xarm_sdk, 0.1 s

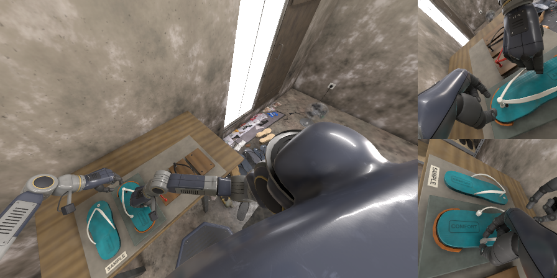R 386 110 876, 2 4 -100, 45 89 5, 4, tips 16 34 123, 17 62 125, 7 45 63, -10 43 56, -22 41 51. L 513 178 940, 1 -5 -100, -14 99 -5, 12, tips 15 -27 124, 15 -66 125, 6 -43 74, -10 -40 66, -21 -39 60. Base. Camera 95 -42 1575, 50 -35 -79, -58 -82 0
right.set_servo_cartesian([386.5, 110.1, 876.2, 177.4, 0.1, 153.4])
right.set_gripper_position(37)
right.move_thumb(15.6, 34.2, 123.1)
right.move_index(17.3, 61.9, 124.9)
right.move_middle(6.5, 45.0, 63.1)
right.move_ring(-10.3, 42.9, 56.3)
right.move_little(-21.8, 41.3, 51.1)
left.set_servo_cartesian([513.4, 178.3, 939.6, -177.2, 0.0, -171.7])
left.set_gripper_position(110)
left.move_thumb(15.0, -27.3, 123.9)
left.move_index(15.1, -66.2, 125.3)
left.move_middle(6.3, -43.1, 74.1)
left.move_ring(-9.8, -39.9, 65.7)
left.move_little(-21.2, -38.9, 59.7)
base.move(0.0, 0.0, 0.0)

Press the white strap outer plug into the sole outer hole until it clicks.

right.set_servo_cartesian([387.9, 109.8, 895.0, 177.3, 0.1, 153.4])
right.set_gripper_position(63)
right.move_thumb(15.9, 31.0, 123.1)
right.move_index(17.9, 62.2, 124.8)
right.move_ring(-10.7, 42.4, 56.0)
right.move_little(-21.3, 41.3, 51.0)
left.set_servo_cartesian([513.4, 178.1, 939.4, -177.2, 0.0, -171.7])
left.set_gripper_position(109)
left.move_thumb(15.1, -27.4, 123.9)
left.move_index(14.9, -65.9, 125.2)
left.move_middle(6.6, -43.4, 73.8)
left.move_ring(-9.9, -40.0, 65.3)
left.move_little(-21.0, -38.9, 59.7)
base.move(-0.1, 0.0, 0.0)
